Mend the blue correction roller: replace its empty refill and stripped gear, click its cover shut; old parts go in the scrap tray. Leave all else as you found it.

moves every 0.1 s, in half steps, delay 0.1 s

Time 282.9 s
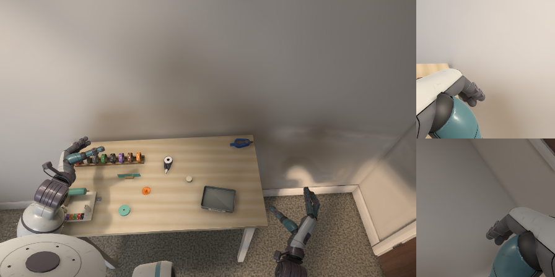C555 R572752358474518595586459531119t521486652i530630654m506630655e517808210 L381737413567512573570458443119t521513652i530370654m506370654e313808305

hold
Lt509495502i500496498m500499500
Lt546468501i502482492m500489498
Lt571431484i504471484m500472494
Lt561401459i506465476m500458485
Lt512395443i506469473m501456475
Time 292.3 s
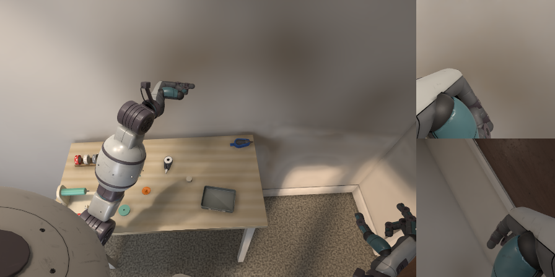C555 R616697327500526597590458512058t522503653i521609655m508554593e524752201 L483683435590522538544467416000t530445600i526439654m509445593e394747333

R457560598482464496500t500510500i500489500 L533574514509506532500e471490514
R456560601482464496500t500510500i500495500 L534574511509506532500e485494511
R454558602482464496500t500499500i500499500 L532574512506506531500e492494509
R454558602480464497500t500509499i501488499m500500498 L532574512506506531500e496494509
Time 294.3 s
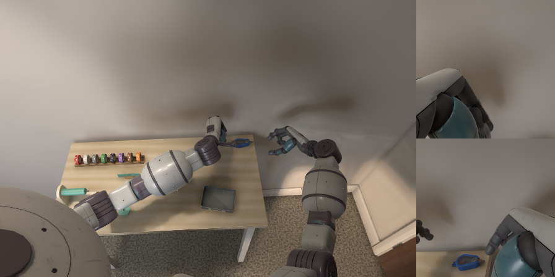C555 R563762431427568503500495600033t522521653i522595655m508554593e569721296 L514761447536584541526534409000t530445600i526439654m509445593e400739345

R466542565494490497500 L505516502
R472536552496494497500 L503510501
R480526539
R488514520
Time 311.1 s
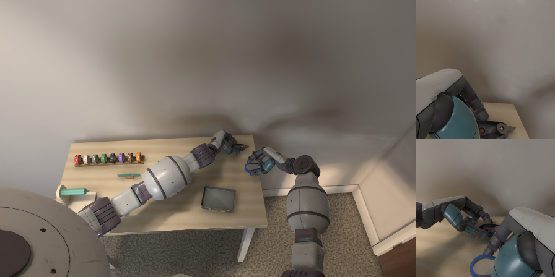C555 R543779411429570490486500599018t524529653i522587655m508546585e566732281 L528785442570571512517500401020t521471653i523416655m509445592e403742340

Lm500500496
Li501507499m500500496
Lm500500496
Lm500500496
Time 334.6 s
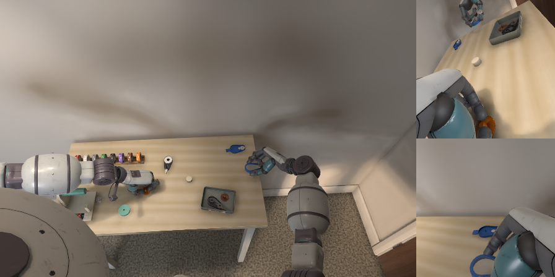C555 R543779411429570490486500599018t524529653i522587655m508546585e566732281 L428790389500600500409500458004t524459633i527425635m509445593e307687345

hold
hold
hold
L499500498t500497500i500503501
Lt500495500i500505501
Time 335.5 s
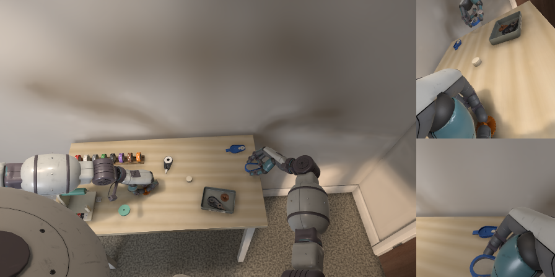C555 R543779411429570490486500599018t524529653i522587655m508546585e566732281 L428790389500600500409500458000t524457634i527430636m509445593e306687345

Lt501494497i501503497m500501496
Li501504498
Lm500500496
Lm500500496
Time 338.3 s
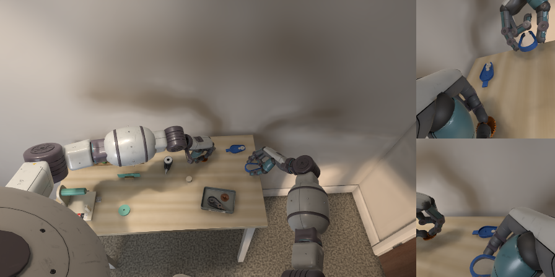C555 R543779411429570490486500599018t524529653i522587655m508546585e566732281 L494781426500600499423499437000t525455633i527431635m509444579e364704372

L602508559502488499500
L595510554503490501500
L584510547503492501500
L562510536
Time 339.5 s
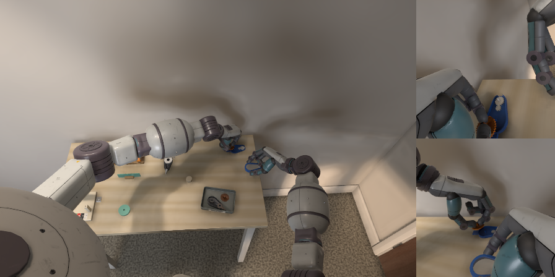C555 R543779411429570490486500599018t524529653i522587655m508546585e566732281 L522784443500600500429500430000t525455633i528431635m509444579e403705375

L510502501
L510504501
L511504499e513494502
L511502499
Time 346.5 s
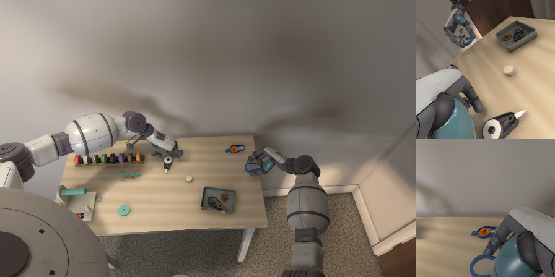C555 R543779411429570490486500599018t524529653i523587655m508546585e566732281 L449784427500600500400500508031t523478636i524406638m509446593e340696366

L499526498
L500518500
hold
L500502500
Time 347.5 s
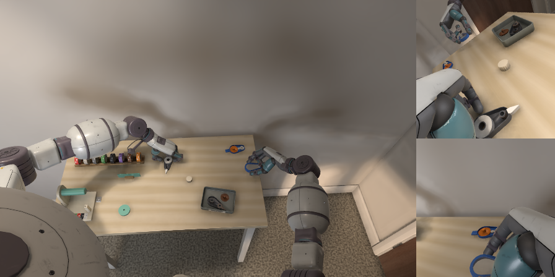C555 R543779411429570490486500599018t524529653i523587655m508546585e566732281 L449789426500600500400500508027t524475634i525409635m509446593e341699365

Li501505500
Lt500497500
Lt500496500i500504500
Lt500496500i500505500
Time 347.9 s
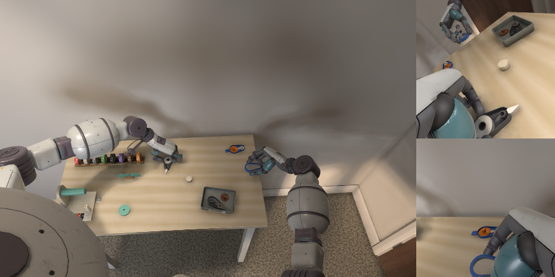C555 R543779411429570490486500599018t524529653i523587655m508546585e566732281 L449789426500600500400500508021t524472633i526414635m509446593e341699365

Lt500499500i500505500
Lt500500499i500502499
Lt500497498i500502498m500500497
Lm500501496
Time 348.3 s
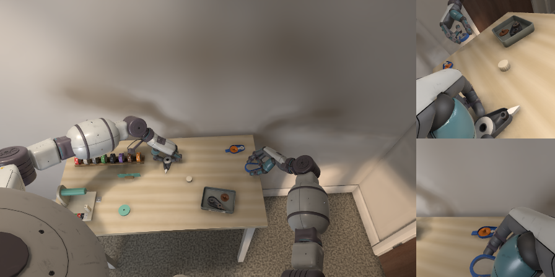C555 R543779411429570490486500599018t524529653i523587655m508546585e566732281 L449789426500600500400500508019t524471634i525417636m509446593e341699365

Lt500496499i501504499m500500496
Lm500500496
hold
Lm500500496
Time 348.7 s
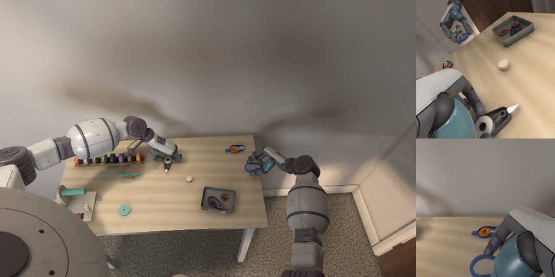C555 R543779411429570490486500599018t524529653i523587655m508546585e566732281 L449789426500600500400500508018t524470633i526415635m509446588e341699365

hold
Lm500500496
hold
hold
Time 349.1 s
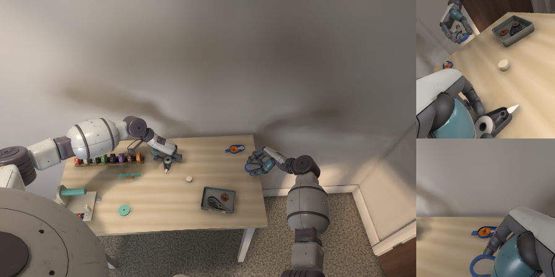C555 R543779411429570490486500599018t524529653i523587655m508546585e566732281 L449789426500600500400500508018t524470634i526415635m509446583e341699365

Lm500499499
hold
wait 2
L500490500
L503476501500498500500
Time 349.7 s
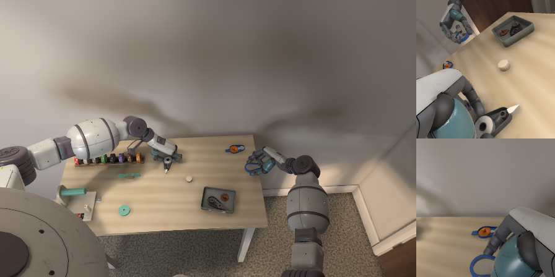C555 R543779411429570490486500599018t524529653i523587655m508546585e566732281 L449789426500600500400500508019t524470634i526415636m509445581e341699365

L514460504500490500500
L526454506500482500500
L544462509500466500500e504476516
L560474512498450501500
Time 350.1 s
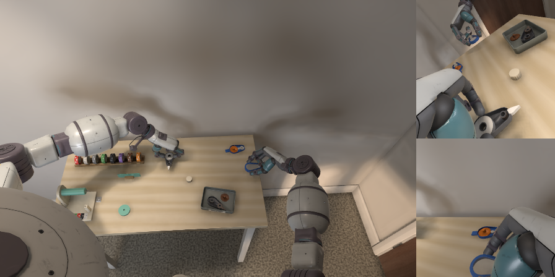C555 R543778411429570490486500599018t524529653i523587655m508546585e566732281 L453781427500600500400500497019t524470634i526415636m509445581e340696366

L568482515500444500500e524508510
L571488515502444499500e533536497
L571496515502442499500e544546496
L573498516503438501500
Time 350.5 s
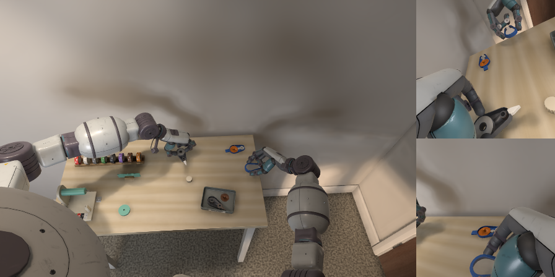C555 R543779411429570490486500599018t524529653i523587655m508546585e566732281 L467777431500600499409499458019t524470634i526415636m509445581e344697369

L573500516503438501500
L575500515503438501500
L574500518503438501500
L574502518503440501500
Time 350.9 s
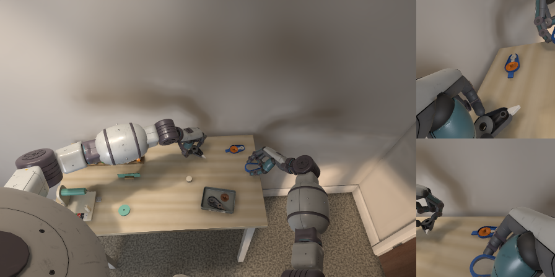C555 R543779411429570490486500599018t524529653i523587655m508546585e566732281 L482777434500600498437499423019t524470634i526415636m509445581e358707368

L573504516503440501500e609538498
L573504516502438503500e618530498
L573504516502438503500e628524495
L575506515502440503500e634514493
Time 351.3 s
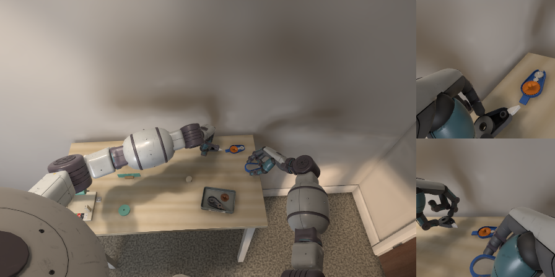C555 R543779411429570490486500599018t524529653i523587655m508546585e566732281 L498777438501600498476499403019t524470634i526415636m509445581e381715368

L573510516504444503500e631496497
L571510515504450503500e629486496
L557510511501466502500
L543510508501482502500
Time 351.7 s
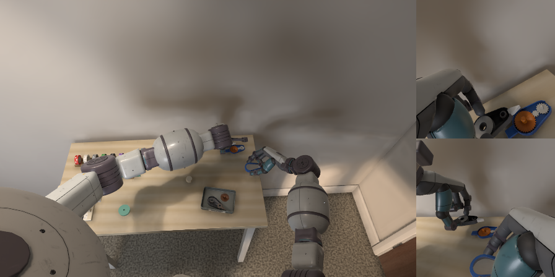C555 R543779411429570490486500599018t524529653i523587655m508546585e566732281 L513779441501600499515499401019t524470634i526415636m509445581e408715367

L524508505
hold
hold
hold
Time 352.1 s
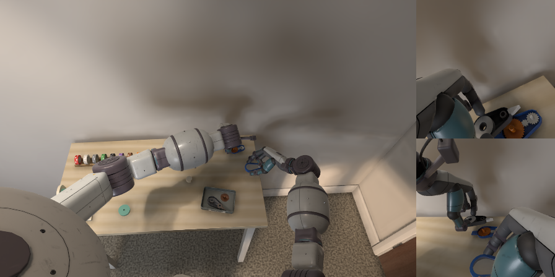C555 R543779411429570490486500599018t524529653i523587655m508546585e566732281 L517780442500600500519500402019t524470634i526415636m509445581e418714366

L515504498
L532506496
L545510495502500499500
L544512496
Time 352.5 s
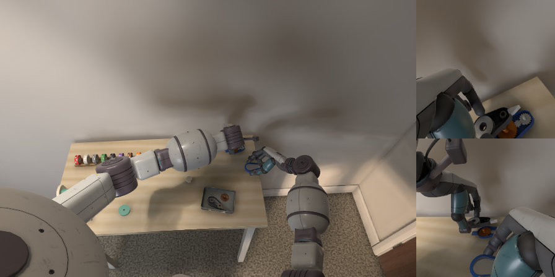C555 R543779411429570490486500599018t524529653i523587655m508546585e566732281 L521781442501600500519500402019t524470634i526415636m509445581e421714365

L532514496
L518512499
L505508502502500499500
hold
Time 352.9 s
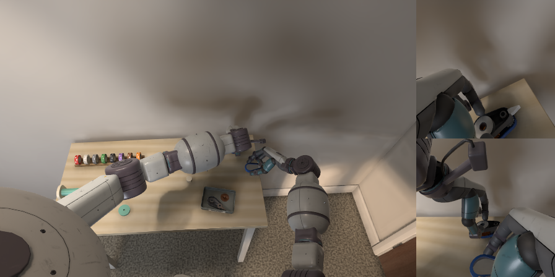C555 R543779411429570490486500599018t524529653i523587655m508546585e566732281 L527784441501600500519500402019t524470634i526415636m509445581e429713362

hold
hold
L499502498
L500504500
L500508500500502500500
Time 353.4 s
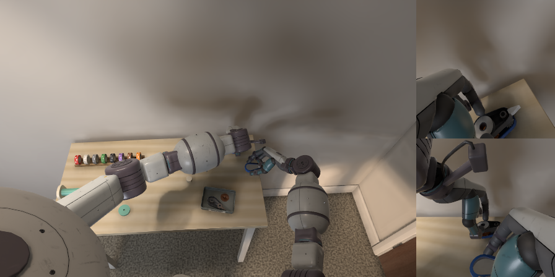C555 R543779411429570490486500599018t524529653i523587655m508546585e566732281 L527784441501600501519501402019t524470634i526415636m509445581e429713362

L500508500
L500510500
L500510500502502499500
L500510500e499498503
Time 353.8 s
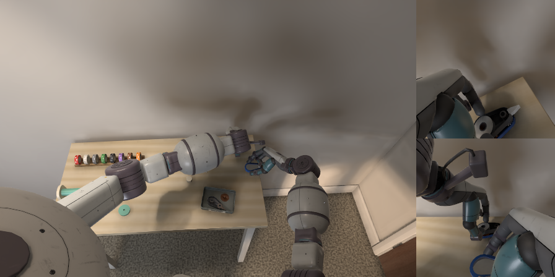C555 R543779411429570490486500599018t524529653i523587655m508546585e566732281 L527786442501600501518501402019t524470634i526415636m509445581e429714362

L499510498e499492507
L500508500e502490508
L500510500e501492506
L500508500e502492508
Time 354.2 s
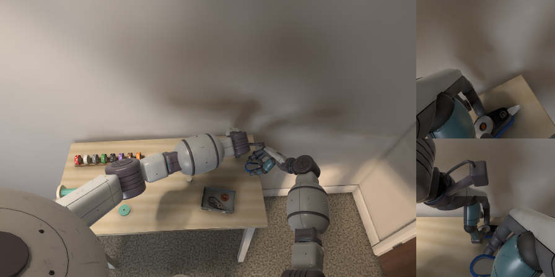C555 R543778411429570490486500599018t524529653i523587655m508546585e566732281 L527788441501600502518502402019t524470634i526415636m509445581e429713363

L500500500e501502497
Le502508495
L500500500
hold
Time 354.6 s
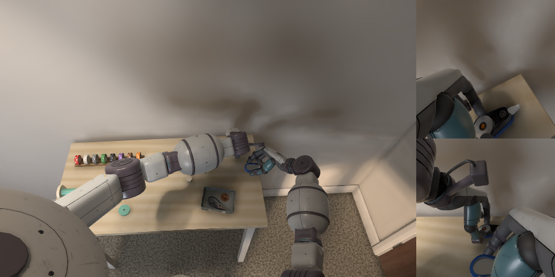C555 R543779411429570490486500599018t524529653i523587655m508546585e566732281 L528788441501600502518501402019t524470633i526415636m509445581e429712363

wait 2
Lt500499500i500503499
Lt500499500i500501500
Lt500501500i500499500
hold
Lt500502500i500498500
Lt500502500i500498500
Lt500505500i499495500m500500503
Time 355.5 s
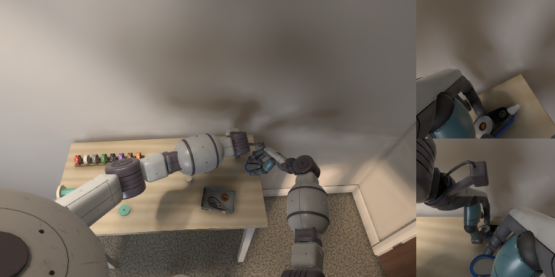C555 R543779411429570490486500599018t524529653i523587655m508546585e566732281 L527788441501600502518501402021t524471634i526414636m509445581e429712363

Lt500503500m500500507
Lm500500508
Lm500500507
Lm500500505
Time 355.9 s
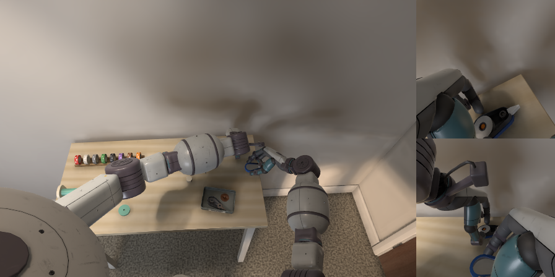C555 R543779411429570490486500599018t524529653i523587655m508546585e566732281 L527788441501600502518501402027t524475634i525410636m509446588e429712363

hold
Li500500499
hold
L500494500
L500482500
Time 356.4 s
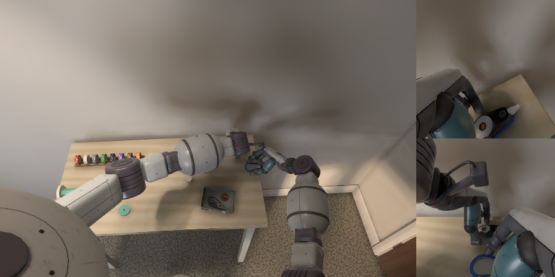C555 R543779411429570490486500599018t524529653i523587655m508546585e566732281 L527788441501600502518501402027t524475634i525409635m509446592e429712363

R499496510 L498462501
R497492531500498500500 L496438497
R492486559502496499500 L488422495499500503500
R488478589503494498500 L478420489e461482524
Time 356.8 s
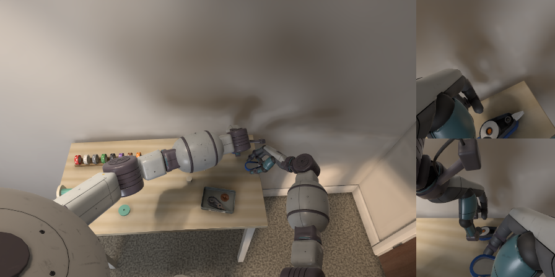C555 R543778414429570490486500599018t524529653i523587655m508546585e565731284 L527780441502600502518502402027t524475634i525409635m509446592e426711365

R487474608503492498500 L465432483e447490523
R488474613503492498500 L449452474e434504517
R488484596503494498500 L436476465e422516507
R491494569503496498500 L425494457e415524500
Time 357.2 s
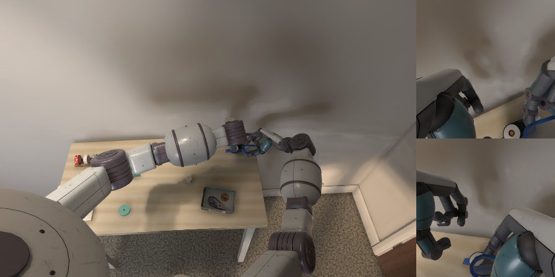C555 R541773435429570488480497598018t524529653i523587655m508546585e558721309 L520765438501600502517502402027t524475634i525409635m509446592e415710369

R496500541 L429502460e419522495
R499500519 L446508469e440516495
L468508479
hold
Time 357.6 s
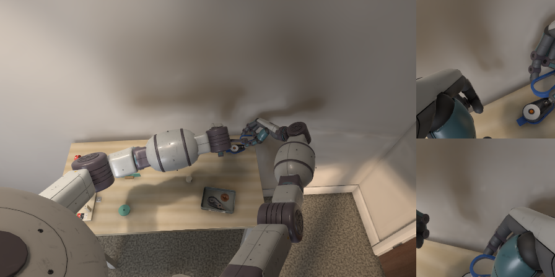C555 R539772445430570487478496597018t524529653i523587655m508546585e551711324 L506764430501600502518502402027t524475634i525409635m509446592e399714369

R502502499
hold
hold
hold
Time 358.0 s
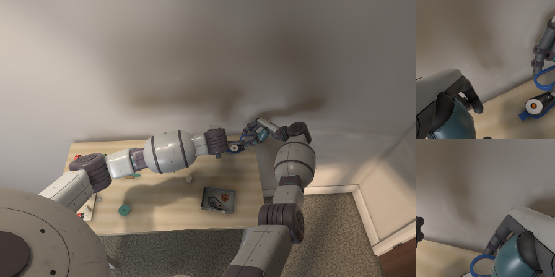C555 R540772445430571488478496598018t524529653i523587655m508546585e552711324 L505765429500600502518502402027t524475634i525409635m509446592e398715368

R484506495503498496500
R466514489505498493500
R449526483508498489500
R445532480508498486500
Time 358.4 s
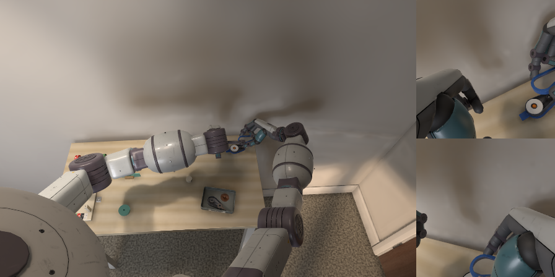C555 R536774444432573488477495597018t524529653i523587655m508546585e552715320 L505765429500600502518501402027t524475634i525409635m509446592e398715368

R458532487506498490500
R478528494504500495500
R493518499
R497510499 L500502500
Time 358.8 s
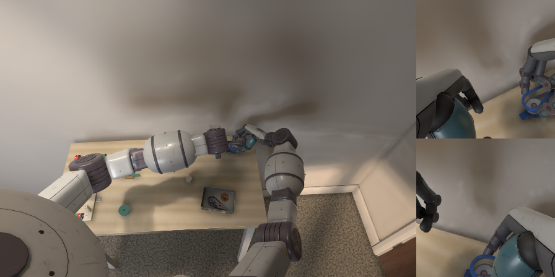C555 R528780441438578491476492597018t524529653i523587655m508546585e550723313 L505765429500600502518502402027t524475634i525409635m509446592e398715369

hold
hold
hold
R500502500494502497500
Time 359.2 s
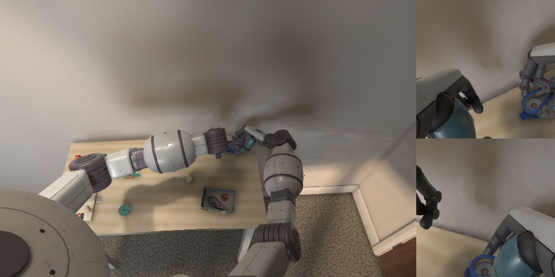C555 R528781441438578491476492597018t524529653i523587655m508546585e550724313 L505765429500600502518502402027t524475634i525409635m509446592e398715369

R499506503490502494500
R499506503
R500508500497500499500
R502506499
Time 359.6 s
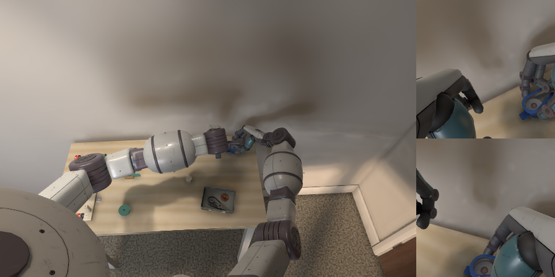C555 R528782442440579488477497597018t524529653i523587655m508546585e550723314 L505765429500600502518502402027t524475634i525409635m509446592e398715368

R503504501
R505504502499500503500
R503506501498500508500
R503506501497500511500
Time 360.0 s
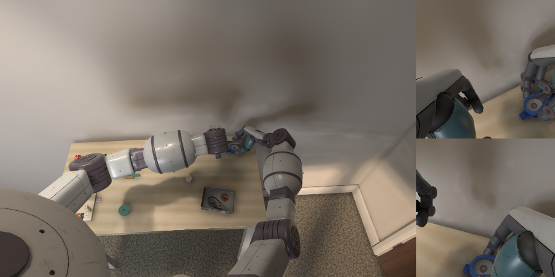C555 R528783442439578488477497597018t524529653i523587655m508546585e549722315 L505765429500600502518502402027t524475634i525409635m509446592e398715368

R502508499497500511500
R503506501497500511500
R501504502499500510500
R500506500
